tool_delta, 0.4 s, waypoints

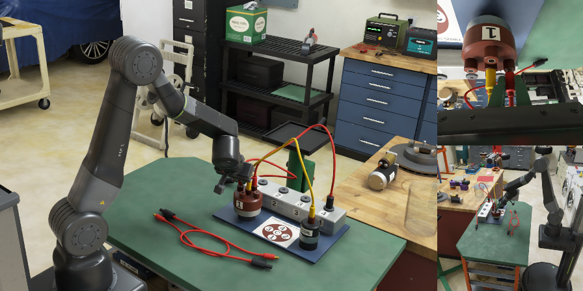R 89 759 1336, 24 74 63, -92 -4 40, 14. Base. Camera 904, 1 43 90, 100 -2 0

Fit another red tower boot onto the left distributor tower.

R508500509500501500486 B500500500
